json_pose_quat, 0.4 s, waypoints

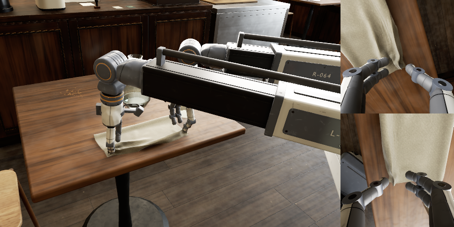R 577 -110 781, 5 -5 -100, 73 -68 7, 30, tips 0 -24 146, 12 23 146, -12 23 146. L 742 56 779, 9 -7 -99, -30 95 -9, 30, tips 0 24 145, 12 -23 146, -12 -23 146. Camera 420 653 1269, 22 -84 -50, -96 -27 4
{"right": {"position": [0.577, -0.110, 0.781], "rotation": [0.031, 0.916, 0.400, 0.015], "gripper": 0.030, "thumb": [0.000, -0.024, 0.146], "index": [0.012, 0.023, 0.146], "middle": [-0.012, 0.023, 0.146]}, "left": {"position": [0.742, 0.056, 0.779], "rotation": [0.037, -0.156, 0.986, -0.039], "gripper": 0.030, "thumb": [0.000, 0.024, 0.145], "index": [0.012, -0.023, 0.146], "middle": [-0.012, -0.023, 0.146]}}

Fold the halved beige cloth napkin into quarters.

{"right": {"position": [0.612, -0.106, 0.809], "rotation": [0.021, 0.983, 0.180, 0.017], "gripper": 0.031, "thumb": [0.000, -0.025, 0.146], "index": [0.012, 0.024, 0.146], "middle": [-0.012, 0.024, 0.146]}, "left": {"position": [0.733, 0.052, 0.809], "rotation": [0.027, 0.055, 0.998, -0.018], "gripper": 0.032, "thumb": [0.000, 0.025, 0.145], "index": [0.012, -0.024, 0.146], "middle": [-0.012, -0.024, 0.146]}}
